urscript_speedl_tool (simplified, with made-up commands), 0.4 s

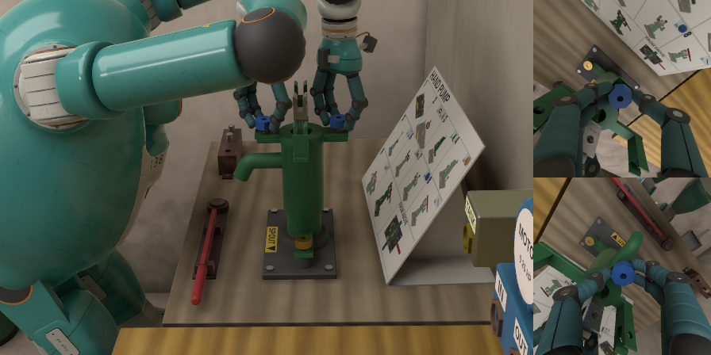R -25 504 1264, 0 100 1, -69 0 72, 27, tips 0 -23 146, 12 21 147, -12 21 147. L 106 504 1258, 1 100 1, 60 0 -80, 27, tips 0 21 146, 12 -21 147, -12 -24 147. Base. Camera 757, -2 44 90, 100 4 0

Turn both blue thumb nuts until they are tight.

right: speedl(in_tool([0.002, 0.003, -0.001, 0.00, 0.00, 1.94]), a=5)
right: rq_move(235)
right: set_thumb([0.000, 0.026, -0.009])
right: set_index([0.000, -0.012, -0.005])
right: set_middle([0.000, -0.020, -0.007])
left: speedl(in_tool([-0.001, -0.001, 0.000, 0.00, 0.00, 1.23]), a=5)
left: rq_move(238)
left: set_thumb([0.000, -0.028, -0.011])
left: set_index([0.000, 0.015, -0.008])
left: set_middle([0.000, 0.021, -0.008])
set_base([0.000, 0.000, 0.000])
